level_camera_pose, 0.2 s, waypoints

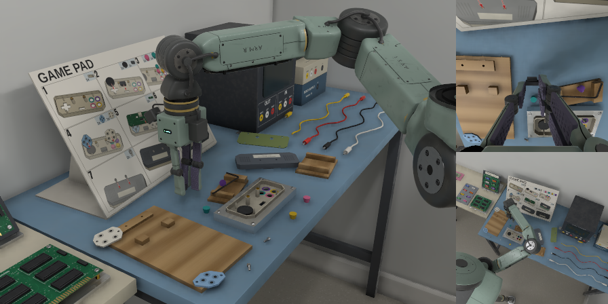R -81 434 826, 2 100 -1, 56 0 83, 22. Base. Camera 487, 0 41 91, 100 0 0
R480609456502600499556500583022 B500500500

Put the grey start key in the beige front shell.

R501603460525596484555500584020
